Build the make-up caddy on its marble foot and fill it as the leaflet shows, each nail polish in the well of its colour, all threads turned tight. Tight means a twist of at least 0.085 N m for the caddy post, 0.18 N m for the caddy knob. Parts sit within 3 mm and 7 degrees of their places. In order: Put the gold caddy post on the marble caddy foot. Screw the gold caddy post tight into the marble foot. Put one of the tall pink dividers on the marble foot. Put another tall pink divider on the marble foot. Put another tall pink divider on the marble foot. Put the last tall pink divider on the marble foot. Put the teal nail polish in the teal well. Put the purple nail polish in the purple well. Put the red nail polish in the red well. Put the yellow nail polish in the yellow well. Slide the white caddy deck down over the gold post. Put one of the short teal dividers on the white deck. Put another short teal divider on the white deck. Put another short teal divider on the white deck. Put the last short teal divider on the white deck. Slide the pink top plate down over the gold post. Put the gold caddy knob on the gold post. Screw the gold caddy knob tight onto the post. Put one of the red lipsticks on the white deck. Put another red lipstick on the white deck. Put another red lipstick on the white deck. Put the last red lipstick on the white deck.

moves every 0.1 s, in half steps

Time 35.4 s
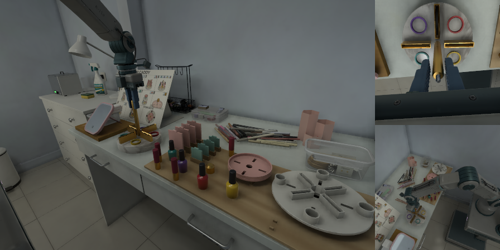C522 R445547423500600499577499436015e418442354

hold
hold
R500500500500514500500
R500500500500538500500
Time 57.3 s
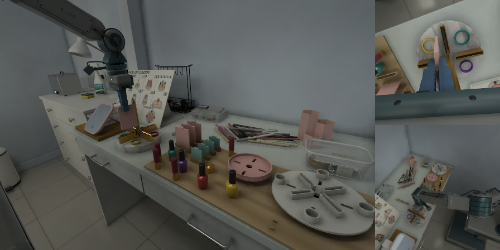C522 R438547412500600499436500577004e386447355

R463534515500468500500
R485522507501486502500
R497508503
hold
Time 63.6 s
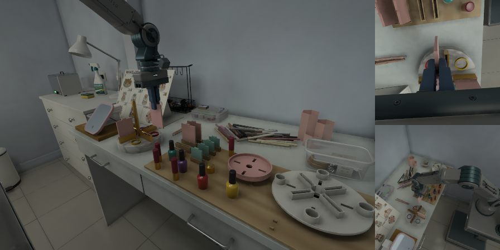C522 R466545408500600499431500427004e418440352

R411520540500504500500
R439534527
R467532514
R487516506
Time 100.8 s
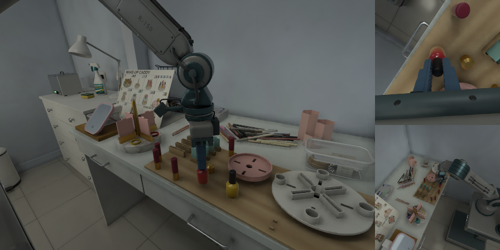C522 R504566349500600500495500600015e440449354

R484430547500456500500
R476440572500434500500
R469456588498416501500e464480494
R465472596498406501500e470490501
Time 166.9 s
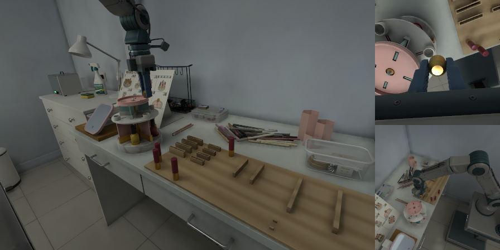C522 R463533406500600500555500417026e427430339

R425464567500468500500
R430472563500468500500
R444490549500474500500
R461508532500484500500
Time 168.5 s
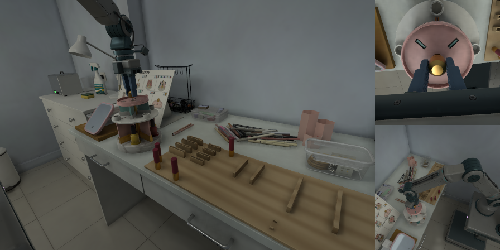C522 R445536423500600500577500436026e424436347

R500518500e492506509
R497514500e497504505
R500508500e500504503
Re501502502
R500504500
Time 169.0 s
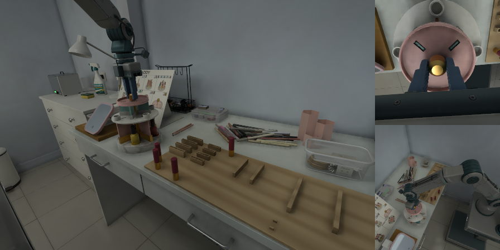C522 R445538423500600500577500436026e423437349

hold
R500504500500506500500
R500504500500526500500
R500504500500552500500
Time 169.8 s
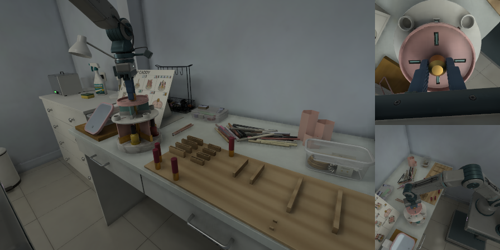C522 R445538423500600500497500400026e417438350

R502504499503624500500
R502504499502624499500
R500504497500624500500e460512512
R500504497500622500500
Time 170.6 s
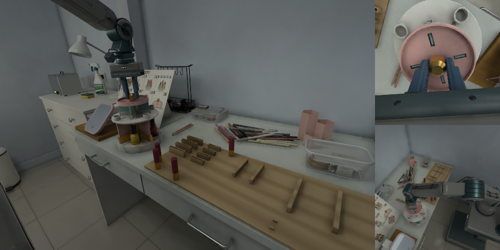C522 R445538423500600501403500525026e402443355

R499502496500624500500
R499502496500624500500e462524513
R497502497501624502500
R497502497501624502500
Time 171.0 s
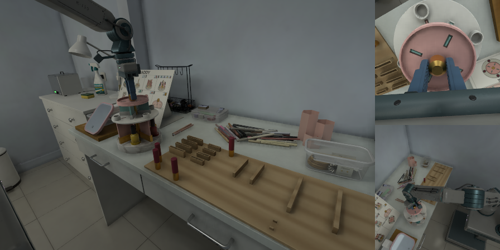C522 R445538423501600500460500591026e395447357

R497502497501622502500e467528514
R499502498501622502500
R499502498501624502500
R499502498503624500500e467532514
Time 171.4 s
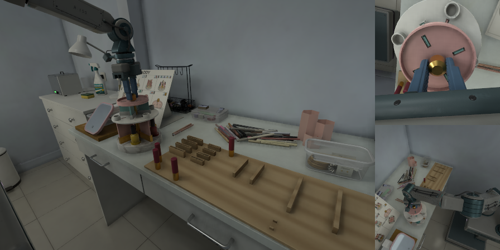C522 R445538423500600500546500589026e389453360

R497502500502624499500
R497502500502620499500
R497502500503598500500
R497502500503572500500
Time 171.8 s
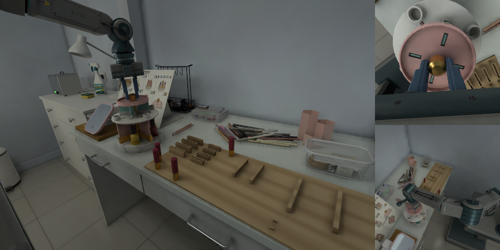C522 R445538423500600500595500532026e384458362

R500502500500540500500
Re493510504
hold
hold
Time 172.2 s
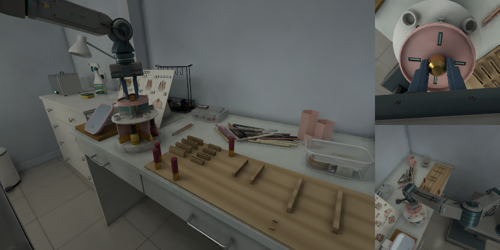C522 R445538423500600500598500521026e383460363

R497502500500500500512
hold
R500500500500496500500
R502498499500476500500
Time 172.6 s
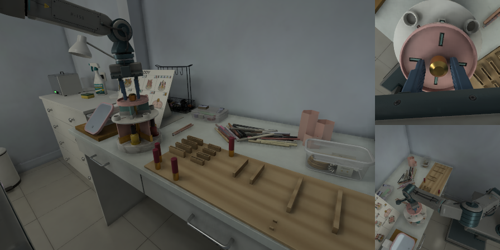C522 R445538423500600500597500524038e383460363

R502498499500448500500
R500500500500416500500
R500500500499392498500e518478490
R500500500499382498500
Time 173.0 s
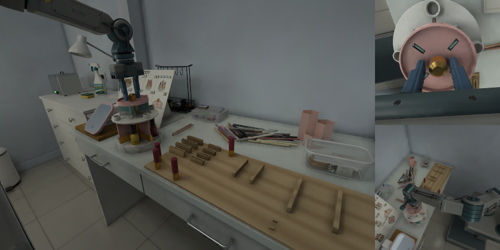C522 R445539423501600500563499578038e386456361

R499500498497378500500
R502498499498378501500e530472489
R503498500500378500500
R500500500500378500500
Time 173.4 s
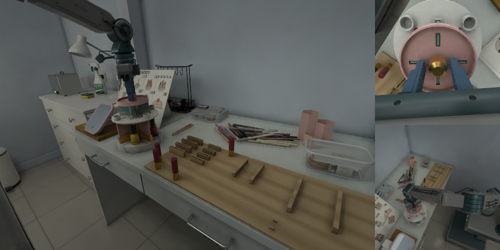C522 R445538423500600500478500598038e392450359

R500500500499378498500e530476489
R502500499499378498500
R500500500497378500500
R502498499497378500500e532482489
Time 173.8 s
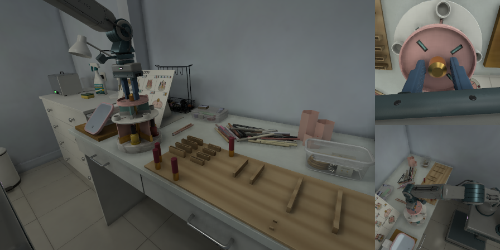C522 R445538423500600500410500544038e399445356

R500498500500378500500
R498500501500378500500
R502500499499380498500e534486490
R503500500499380498500
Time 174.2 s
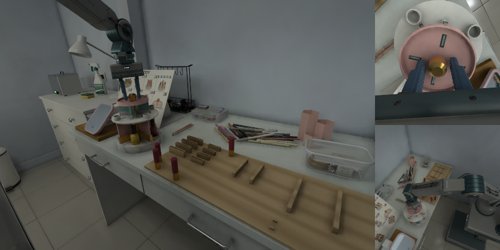C522 R445538423501600500405501468038e406441353

R500500500500378500500
R500500500498378501500e532490492
R500498500499378498500
R498500501499378498500
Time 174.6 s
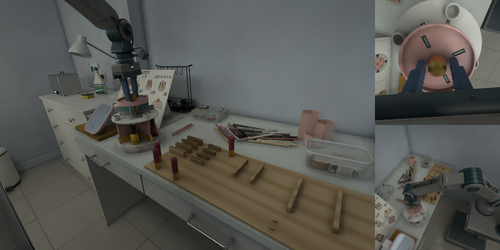C522 R445538423501600500477500403038e413439351

R500500500500378500500
R502500499500380500500e534494490
R499498498500384500500
R497498500499402498500
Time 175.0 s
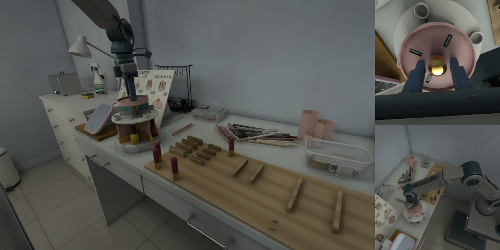C522 R445538423500600500551500414038e421437349

R503500500499430498500
R500500500500462500500
R500500500
hold
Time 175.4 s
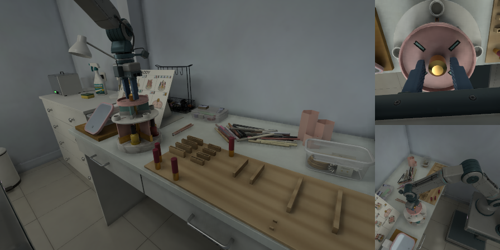C522 R445538423501600500577500436038e424437348

hold
R500500500500500500462
hold
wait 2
R500500500500504500500
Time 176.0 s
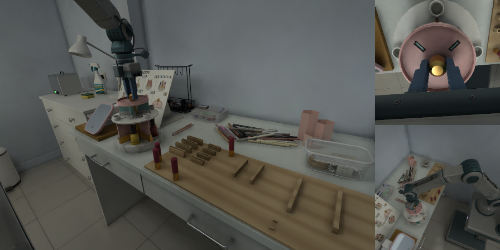C522 R445538423501600500577500436026e424437349

R500500500500526500500
R500500500500552500500e481502505
R500502500500584500500
R500502500501608502500
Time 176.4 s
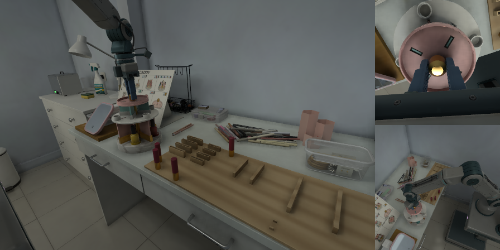C522 R445538423501600500557500418026e420438349

R500502500501620502500e464506509
R500502500501622502500
R500502500500622500500
R500502500503622500500
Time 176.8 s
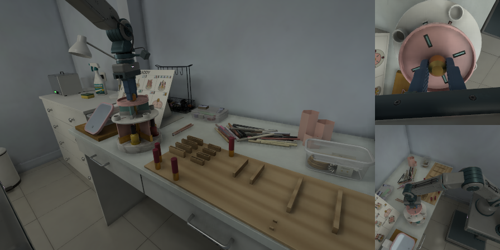C522 R445538423500600500474500404026e413439352

R502502499503622500500e462508511
R502502499502622499500
R499502498500622500500
R500502497500622500500
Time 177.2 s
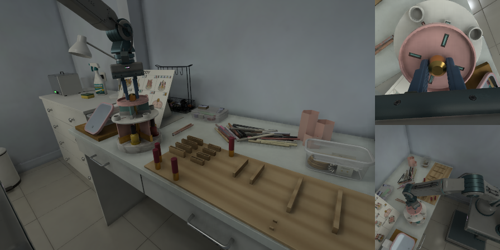C522 R445538423500600500404500471026e406441354

R499502498502622499500e460518512
R499502498502622499500
R499502498501622502500
R499502498501620502500e463522512
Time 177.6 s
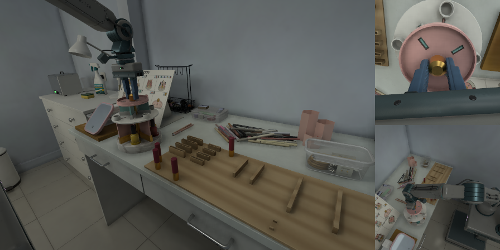C522 R445538423500600500418500557026e399445356

R499502498500620500500
R499502498500622500500
R499502498503622500500e466526512
R499502498503622500500
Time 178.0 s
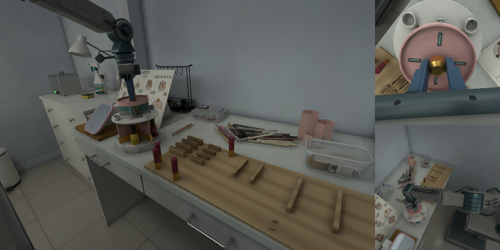C522 R445538423500600500492500600026e392450359

R499502498502622499500
R499502498501622502500e470530511
R499502498503622500500
R497502500502618499500
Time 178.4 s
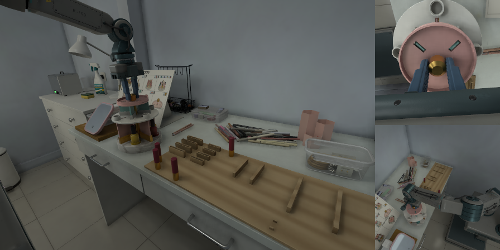C522 R445538423500600500573500569026e386456361

R497502500502598499500
R500502500502570499500e482522507
R500502500502538499500
hold
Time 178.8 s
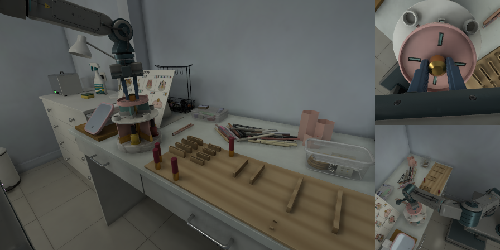C522 R445538423500600500597500523026e383461363

R500502500500502500500
hold
hold
R499502498500500500512
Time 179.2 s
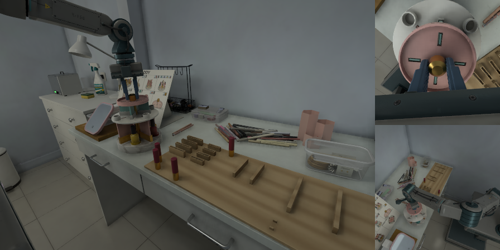C522 R445538423500600500598500520027e383461363

hold
R500500500
hold
R500498500500496500500
R500500500500474500500
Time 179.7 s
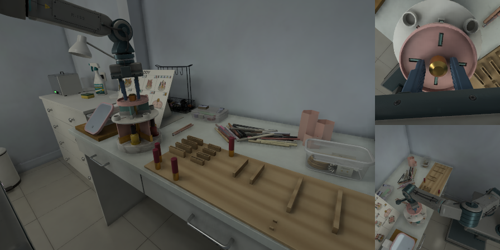C522 R445539423500600500598500521038e383460363

R500500500500448500500
R502500499500416500500
R502500499500392500500e518474490
R500498500500382500500
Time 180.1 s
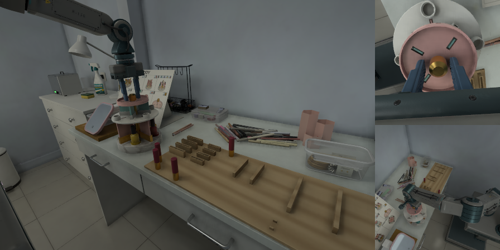C522 R445539423500600500578500562038e386456361

R500500500499378498500
R502498499499378498500e527472488
R502498499499378498500
R500500500497378500500
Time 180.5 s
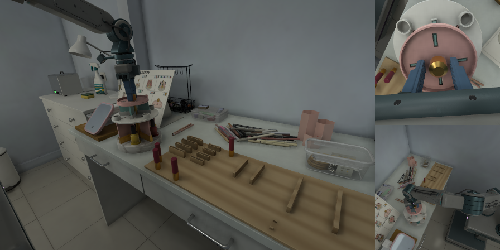C522 R445539423501600500490500599038e391450359

R500500500498378501500e532478489
R500500500498378501500
R500500500500378500500
R500498500500378500500
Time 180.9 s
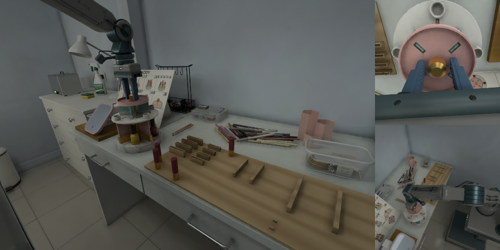C522 R445539423500600500416500554038e399445356

R502498499499380498500e530482489
R500500500499378498500
R500500500499378498500
R503500500500378500500e534488490
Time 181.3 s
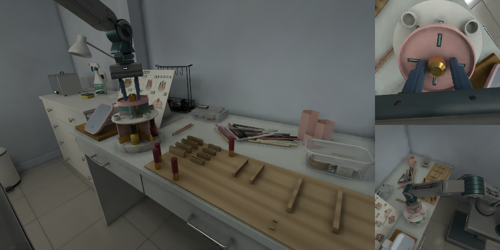C522 R445539423500600500402500478038e406441354

R500500500500378500500
R497500500499378498500
R500498500499380498500
R502498499499380498500e532492492
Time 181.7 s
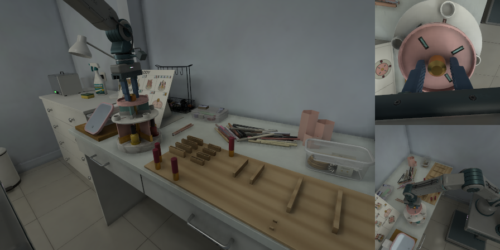C522 R445539423501600500466500406038e414439351

R500500500499378498500
R500500500498378501500
R502500499498382501500e532496492
R502500499500404500500
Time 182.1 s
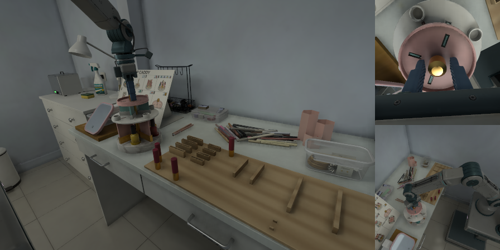C522 R445539423500600500542500409038e421438350

R497500500500430500500
R500500500500462500500
hold
hold
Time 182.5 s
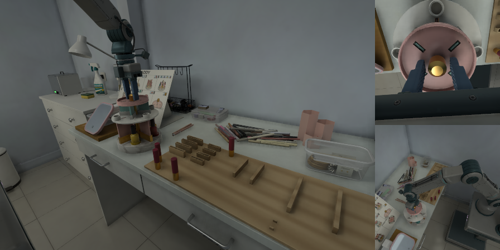C522 R445539423500600500577500436038e423437349

hold
R500500500500500500462
hold
hold
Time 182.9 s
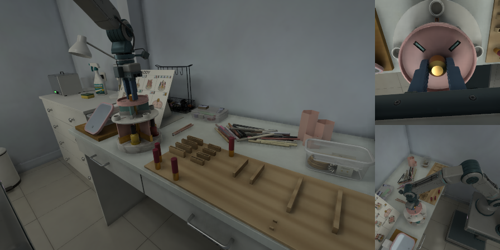C522 R445539423500600500577500436026e423437349

hold
R500500500500504500500
R500500500500526500500
R500500500500552500500
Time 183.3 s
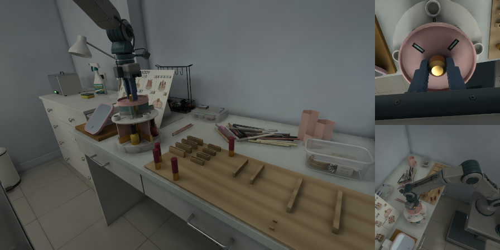C522 R445539423500600500568500426026e423437349

R500500500500584500500
R500500500500608500500e465504508
R500500500502618499500
R500500500502622499500
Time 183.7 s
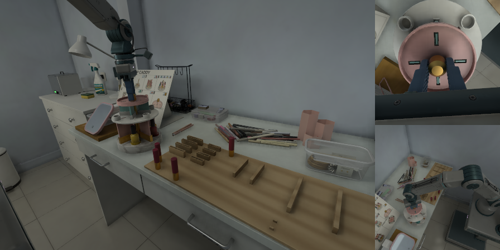C522 R445539423501600500496500400026e417438351

R500500500501622502500
R500500500503622500500e462510511
R502500499503622500500
R502500499502622499500
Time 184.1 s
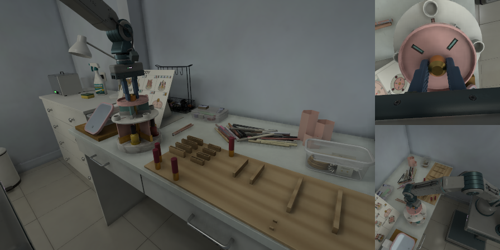C522 R445539423500600500427500432026e409440353

R502500499500622500500e462512511
R500500497502622499500
R499500498502622499500
R499500498500622500500e463520512
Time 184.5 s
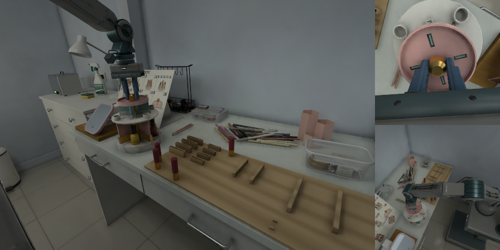C522 R445539423500600500403500526026e402443355

R499500498500622500500
R499500498500620500500
R499500498503620500500e465522511
R499500498503622500500
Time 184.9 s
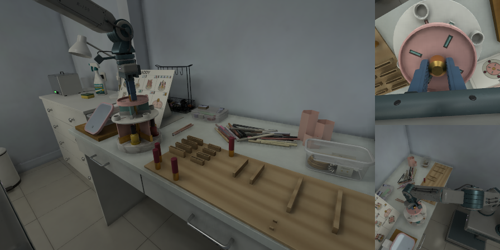C522 R445539423501600500460500591026e395448358

R499500498501622502500
R499500498501622502500e469528513
R497500500503622500500
R497500500502622499500
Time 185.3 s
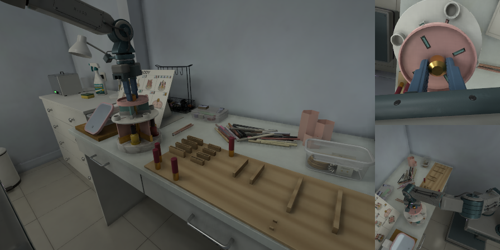C522 R445539423500600500546500589026e388453360

R497500500503622500500e472532513
R497500500503618500500
R498500501502596499500
R498500501502570499500
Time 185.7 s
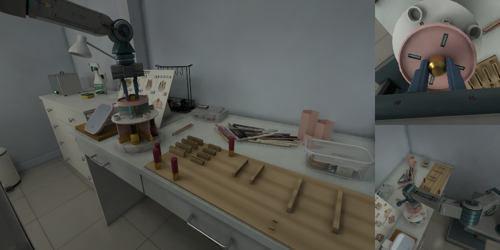C522 R445539423500600500595500531026e384459363

R498500501502538499500
hold
hold
hold
R498500501500500500512
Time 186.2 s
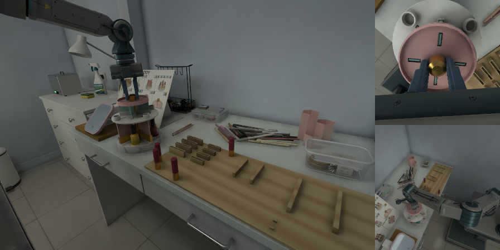C522 R445539423500600500598500520026e383460363

hold
hold
hold
R502500499502494499500
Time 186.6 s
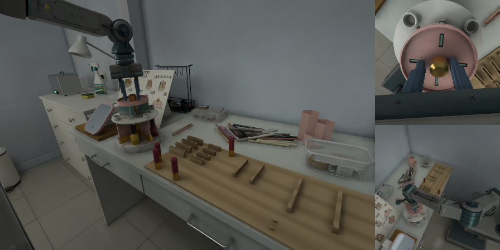C522 R445539423500600500598500520038e383460363

R502500499500474500500
R502500499500448500500e507490496
R503500500500418500500
R502500499499392498500
